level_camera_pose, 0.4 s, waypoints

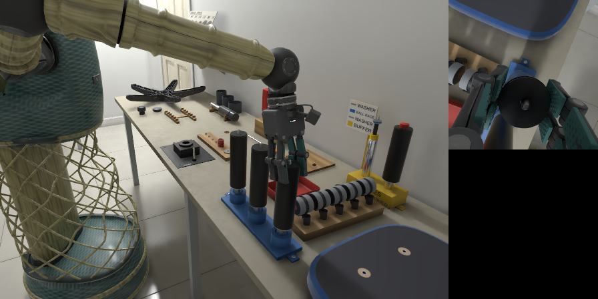R 147 341 627, 13 97 -21, -83 -1 -55, 48. Base. Camera 561, 0 42 91, 100 0 0
R537585407513597479417499445048 B500500500

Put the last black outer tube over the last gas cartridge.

R536585407513597480417500445070
